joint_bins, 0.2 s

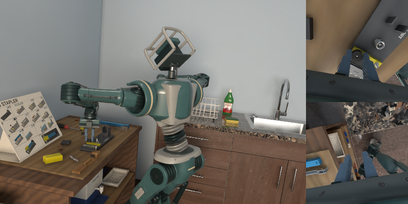R joints 125 72 -119 125 -79 88 -70, 356 -299 182, 0 0 -100, -86 -50 0, 25. L joints 103 68 -121 125 -97 72 -164, 352 283 54, 0 0 -100, -66 -76 0, 23. Torso joints 386. Base. Camera -863 1128 577, 65 -73 -19, -73 -68 9

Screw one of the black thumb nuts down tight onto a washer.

128 128 128 128 128 128 128 57 128 128 128 128 128 128 122 77 128 128 128 128
